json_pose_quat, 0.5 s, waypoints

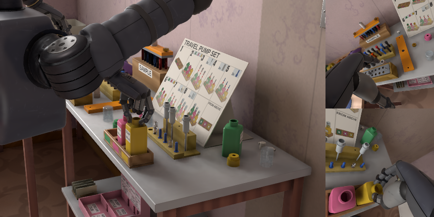R 353 -87 948, 3 0 -100, 56 -83 2, 17, tips 15 28 124, 24 60 126, 6 61 125, -10 42 56, -22 42 51. L 397 395 1080, 0 0 -100, -100 0 0, 96, tips 15 12 123, 21 -106 124, 4 -106 125, -13 -107 122, -28 -104 102. Base. Camera -428 -1013 1413, 65 68 -34, 73 -68 1
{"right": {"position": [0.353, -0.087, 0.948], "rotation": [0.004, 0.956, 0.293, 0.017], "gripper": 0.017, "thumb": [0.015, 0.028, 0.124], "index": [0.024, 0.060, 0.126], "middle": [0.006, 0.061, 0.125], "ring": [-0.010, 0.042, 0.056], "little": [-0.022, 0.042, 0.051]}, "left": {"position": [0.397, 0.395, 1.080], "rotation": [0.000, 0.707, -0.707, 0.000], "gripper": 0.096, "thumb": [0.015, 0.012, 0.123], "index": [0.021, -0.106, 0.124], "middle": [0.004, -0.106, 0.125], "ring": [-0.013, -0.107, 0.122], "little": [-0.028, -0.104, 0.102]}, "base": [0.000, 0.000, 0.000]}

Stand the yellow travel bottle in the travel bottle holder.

{"right": {"position": [0.353, -0.087, 0.932], "rotation": [0.005, 0.956, 0.292, 0.018], "gripper": 0.021, "thumb": [0.015, 0.026, 0.124], "index": [0.024, 0.062, 0.126], "middle": [0.007, 0.063, 0.125], "ring": [-0.011, 0.042, 0.056]}}
